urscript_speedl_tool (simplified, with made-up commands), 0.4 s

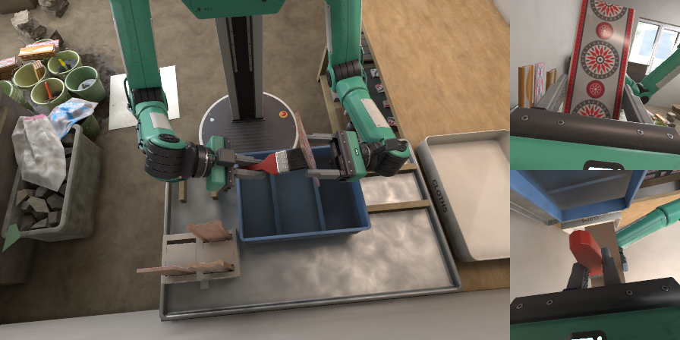R -5 560 244, 88 47 7, -8 -1 100, 19. L 103 530 263, -97 -24 -8, -8 0 100, 75. Base. Camera 1570, -3 92 40, 100 3 0

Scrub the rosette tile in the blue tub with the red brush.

right: speedl(in_tool([-0.141, -0.013, -0.144, 0.00, 0.00, 0.00]), a=5)
right: rq_move(255)
left: speedl(in_tool([0.000, 0.000, 0.000, 0.00, 0.00, 0.00]), a=5)
left: rq_move(105)
set_base([0.000, 0.000, 0.000])
